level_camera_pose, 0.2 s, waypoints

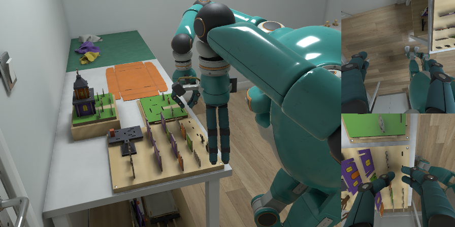R 20 531 1043, 1 100 0, 97 -1 25, 13, tips 0 -15 145, 12 15 147, -12 15 146. L 68 359 548, 0 100 0, 1 0 100, 126, tips 0 75 145, 12 -74 147, -12 -74 147. Base. Camera 631, -4 48 88, 100 7 0
R505633511501600500597499525013t500500500i500500500m500500500 L517590387500600500501500600126t500500500i500500500m500500500 B500500500

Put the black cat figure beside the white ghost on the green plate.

R509633498501600499597499524014t500499500
